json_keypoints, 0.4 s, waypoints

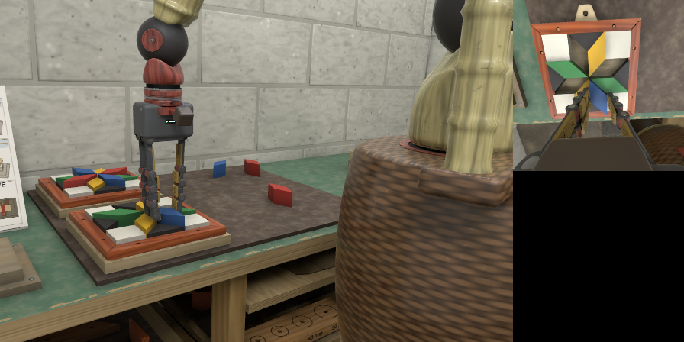R 471 232 942, -1 0 -100, -19 -98 0, 34. Base. Camera -138 673 1186, 65 -73 -23, -74 -67 5
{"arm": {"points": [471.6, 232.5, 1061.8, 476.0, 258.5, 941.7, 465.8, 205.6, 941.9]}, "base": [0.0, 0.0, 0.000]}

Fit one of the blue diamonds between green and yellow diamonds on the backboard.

{"arm": {"points": [471.6, 232.5, 1059.8, 475.2, 254.2, 939.7, 466.7, 210.0, 939.9]}, "base": [0.6, 0.2, 0.000]}
